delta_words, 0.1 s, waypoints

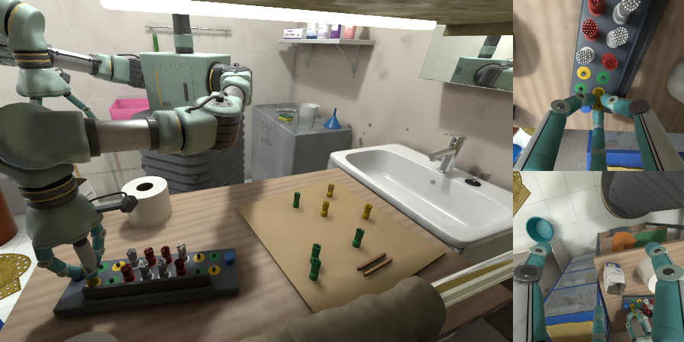R -492 211 568, 0 100 0, 92 0 -38, 142, tips 0 -82 147, 71 41 147, -71 41 147. L -286 353 276, 0 100 -1, 80 0 -60, 10, tips 0 12 146, 11 -7 146, -12 -7 146. Base. Camera 413, 1 48 88, 100 -3 0

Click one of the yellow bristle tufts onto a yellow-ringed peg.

R down 1 near 1 L down 9 tipaway 0 open 9t500476485i470516476m528517478 B500500500
